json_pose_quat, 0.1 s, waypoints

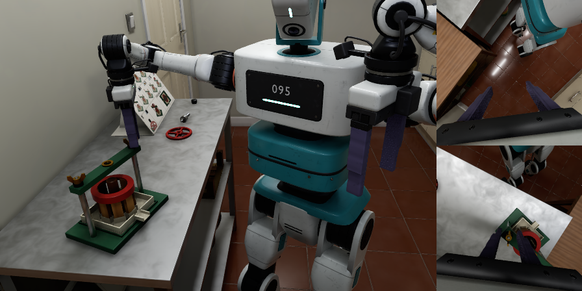R 314 -378 206, 0 1 -100, 66 75 0, 42. L 295 266 303, 0 0 -100, -98 18 0, 94. Base. Camera 837 409 641, -66 -59 -46, -64 77 -7
{"right": {"position": [0.314, -0.378, 0.206], "rotation": [0.001, -0.355, -0.935, -0.003], "gripper": 0.042}, "left": {"position": [0.295, 0.266, 0.303], "rotation": [0.000, -0.641, 0.768, 0.000], "gripper": 0.094}, "base": [0.000, 0.000, 0.000]}

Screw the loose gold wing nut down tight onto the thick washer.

{"right": {"position": [0.322, -0.385, 0.203], "rotation": [0.000, -0.359, -0.933, 0.001], "gripper": 0.030}, "base": [0.000, 0.000, 0.001]}
